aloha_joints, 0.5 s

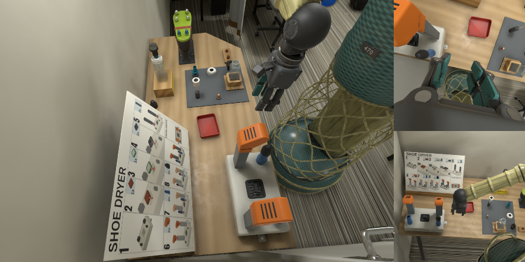R joints 127 24 61 124 -78 -65 110, 576 12 262, 17 -5 -99, -34 -94 -1, 48. Torso joints 671. Base. Camera 878 317 754, -13 -49 -86, -93 36 -7
[2.213, 0.425, 1.057, 2.169, -1.354, -1.142, 1.924, 0.43, 0.671, 0.000, 0.000, 0.000]

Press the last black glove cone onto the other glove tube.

[2.229, 0.597, 0.916, 2.148, -1.386, -1.164, 2.020, 0.46, 0.671, 0.000, 0.000, 0.000]
